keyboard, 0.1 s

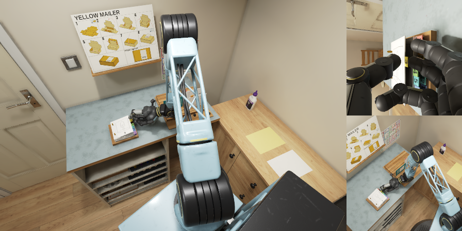R -250 821 687, -90 43 10, 44 89 14, 11, tips 0 -18 175, 30 19 178, 0 16 175, -30 -25 119. Camera 906, 0 76 65, 100 0 0

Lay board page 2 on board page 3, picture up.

> d5 r2 w1 i2 q2 l2 x1
